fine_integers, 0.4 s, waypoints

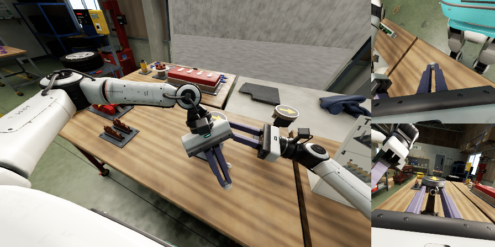R 508 -12 174, 13 99 0, 99 -13 0, 44. L 325 -29 143, -32 -54 -78, -62 74 -26, 9. Base. Head 19 44. Camera 148 27 509, 68 24 -69, 33 -94 0
50781,-1164,17413,-13071,-11361,-13066,4419,32508,-2887,14270,7654,-24488,6060,949,0,0,0,3388,7605

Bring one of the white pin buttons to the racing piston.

50763,-1154,17410,-13063,-11354,-13073,4418,35447,-153,17731,9375,-20047,8489,0,-1,1,-3,3391,7605
